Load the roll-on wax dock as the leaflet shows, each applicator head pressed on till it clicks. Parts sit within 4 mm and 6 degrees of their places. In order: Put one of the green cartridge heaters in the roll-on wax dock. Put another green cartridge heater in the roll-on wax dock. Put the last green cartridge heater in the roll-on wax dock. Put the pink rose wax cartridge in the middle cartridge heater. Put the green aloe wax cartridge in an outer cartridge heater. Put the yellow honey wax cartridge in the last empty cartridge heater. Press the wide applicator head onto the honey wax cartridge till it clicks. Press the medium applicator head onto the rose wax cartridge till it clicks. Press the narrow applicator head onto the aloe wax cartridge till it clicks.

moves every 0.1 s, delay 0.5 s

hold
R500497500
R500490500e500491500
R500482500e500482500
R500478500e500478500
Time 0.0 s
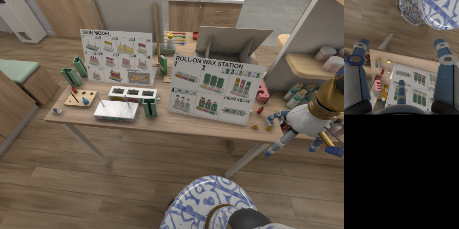C554 R587609306499600500408500540142t500418647i571541647m429541647e551529235

R500479500e500479500
R500485500e500481501
R500493500
hold
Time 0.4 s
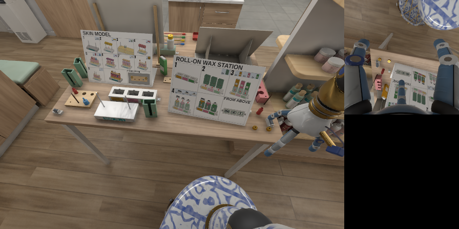C554 R587609306500600500408500540142t500418647i571541647m429541647e551530235

hold
hold
hold
hold
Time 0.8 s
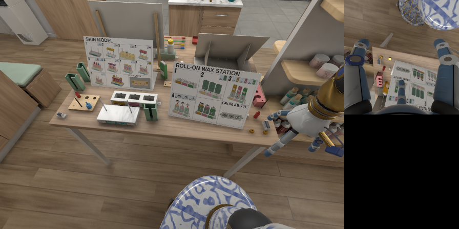C554 R587610306499600500408500540142t500418647i571541647m429541647e551529236

B501503501
B502507502
B503513503
B504518505
B505523506
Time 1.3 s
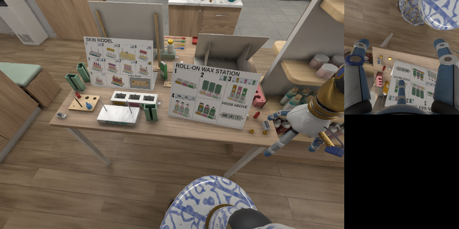C554 R587609306499600500408500540142t500418647i571541647m429541647e551529235

B506528508
B507533509
B508538510
B509542511
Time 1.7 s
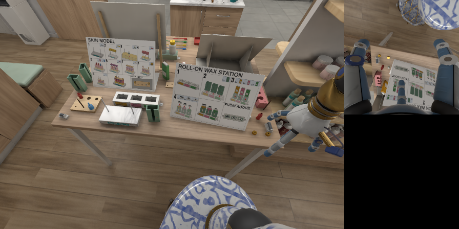C554 R587609306499600500408500540142t500418647i571541647m429541647e551529236

B510546512
B511549514
B512552515
B512556515
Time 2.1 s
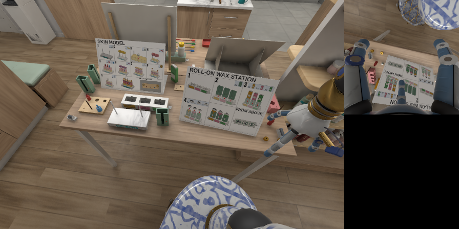C554 R587609306499600500408500540142t500418647i571541647m429541647e552529234

B512558515
B513559516
B514562517
B514564517
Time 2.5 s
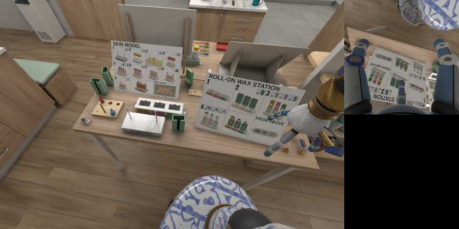C554 R587609306499600500408500540142t500418647i571541647m429541647e551529236

B514564517
B513564517
B513563517
B513563517
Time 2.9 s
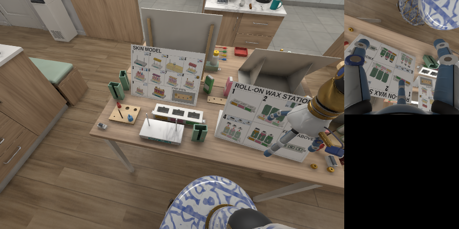C554 R587609306499600500408500540142t500418647i571541647m429541647e551529235

B514562517
B513560516
B512557515
B512554515
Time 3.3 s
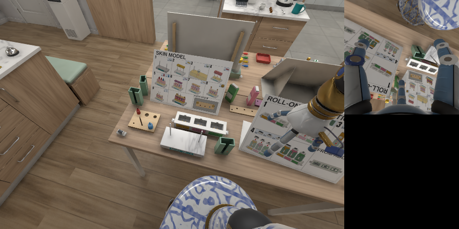C554 R587609306499600500408500540142t500418647i571541647m429541647e551529235

B512552514
B511548513
B509545512
B509541511
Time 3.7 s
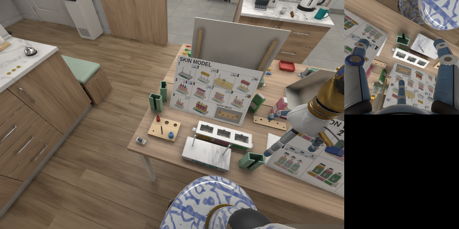C554 R587609306500600500408500540142t500418647i571541647m429541647e553529233

B508536510
B507531509
B506527507
B505522506
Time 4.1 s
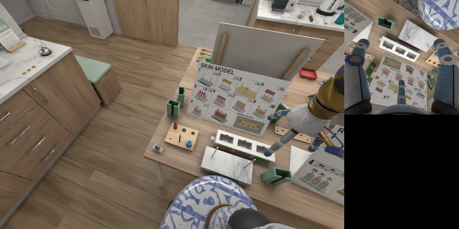C554 R587609306500600500408500540142t500418647i571541647m429541647e553529234

B504516505
B502511503
B501506501
hold
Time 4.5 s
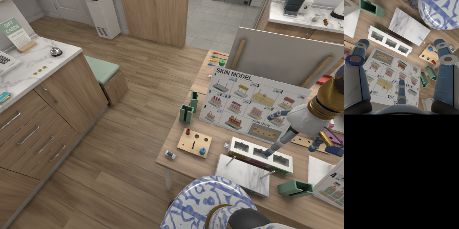C554 R587609306500600500408500540142t500418647i571541647m429541647e551529235

hold
hold
hold
R497501503t500503500i497499500m503498500
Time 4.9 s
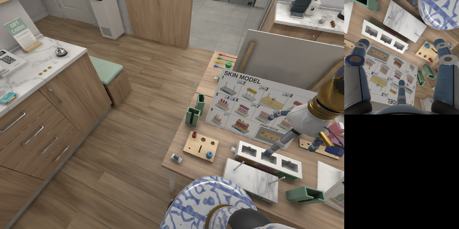C554 R588609306500600500408500540142t500418647i571541647m429541647e551529235

R493503507t500509500i493496500m507496500
R486506514t500512500i490494500m510494500
R480509520t500510500i491494500m509495500
R472513527t500507500i491495500m509495500
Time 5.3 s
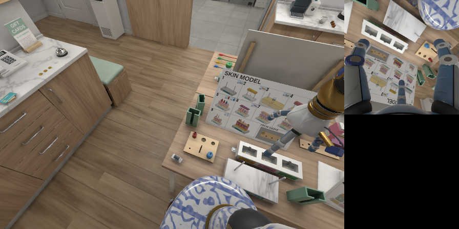C554 R587609306499600500408500540142t500418647i571541647m429541647e551529235

R468515532t500506500i491495500m509495500
R466516534t500505500i491495500m509495500
R464516536501500500500t500506500i497498500m503498500
R464516536t500507500i497498500m503498500
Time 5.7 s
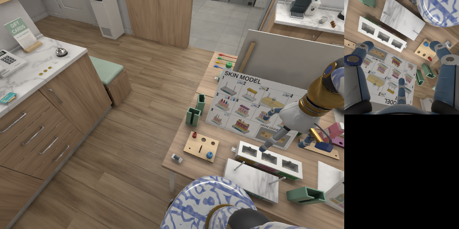C554 R582612311500600499408500540124t500430647i560535647m440535647e551529239

R464516535t500501500i497498500m503498500
R465516535t500509500i481489498m519489498
R464517536t500501500i498499500m502499500
R464517536t500503500i498499500m502499500
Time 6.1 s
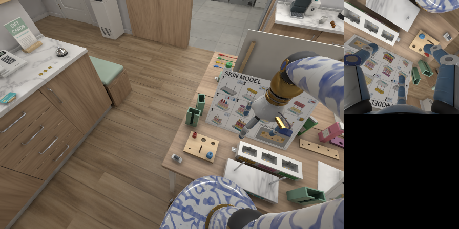C554 R569618323500600499408500540106t500437647i551530647m449530647e550528248

R465517535t500499499i508505500m492505500
R466517535502500500500
R465518535
R465518535
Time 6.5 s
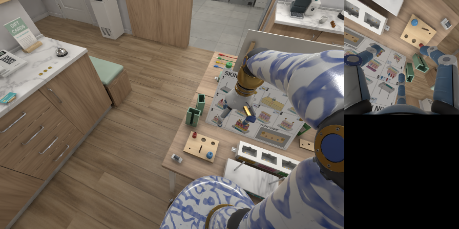C554 R554625338500600499408501540085t500444647i542524647m458524647e546530262

R467517533e481520531
R474518526
R482518519
R491514510
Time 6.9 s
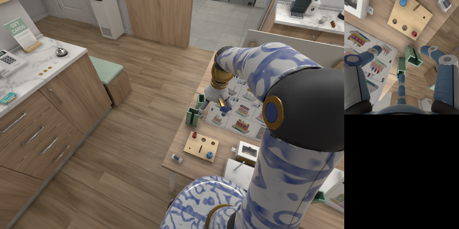C554 R537634355500600499409501540095t500444646i548528647m452528647e539537281

R497509504501499500500
R500505500
R500502500
hold
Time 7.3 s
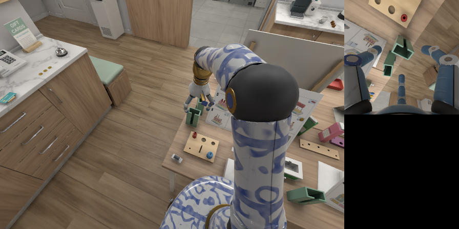C554 R525642366500600499409500540096t500444646i548528646m452528646e533545293

hold
hold
R501503499t500506500i496497500m504497500
R500507498
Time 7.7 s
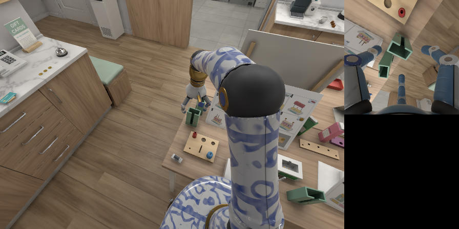C554 R524645367500600500408500540096t500444646i548528646m452528646e532546294

R499512497t500505500i495497500m505497500
R499517497t500505500i495498500m505498500
R500519497t500505500i495498500m505498500
R500519498t500505500i496498500m504498500
R500514499t500505500i496497500m504497500
R500509500t500499500i496497500m504497500
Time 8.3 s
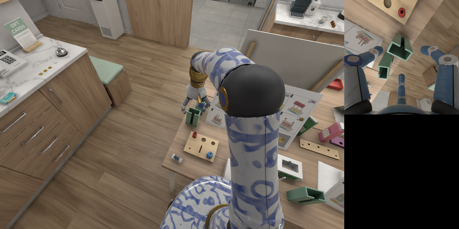C554 R524646367500600500408500540089t500448646i546526646m454526646e532546294

R500504500i496497500m504497500
Ri496498500m504498500
Ri496498500m504498500
Ri496498500m504498500
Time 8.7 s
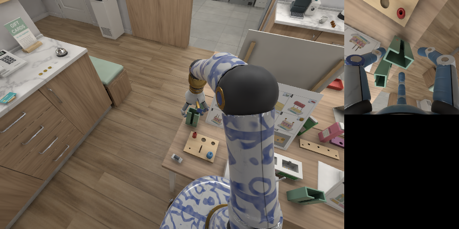C554 R524655365500600500408500540077t500454646i540524646m460524646e531549297

Ri496498500m504498500
Ri496498500m504498500
Ri496497500m504497500
Ri496497500m504497500
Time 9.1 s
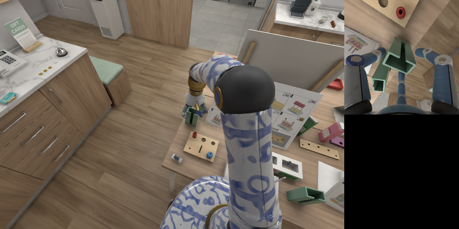C554 R524656365500600500408500540070t500453646i536521647m464521647e531549297

Ri496497500m504498500
Ri496498500m504498500
Ri496498500m504498500
Ri496498500m504498500
